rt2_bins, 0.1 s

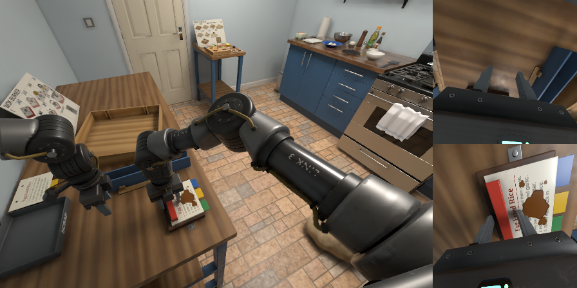R 510 69 46, 0 0 -100, 22 -98 0, 50. L 503 259 120, 0 0 -100, 98 22 0, 50. Base. Camera 131 -19 657, 72 -17 -67, -23 -97 0

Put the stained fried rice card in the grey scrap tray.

0 128 128 129 128 128 128 233 128 128 128 128 128 128 139 128 128 128
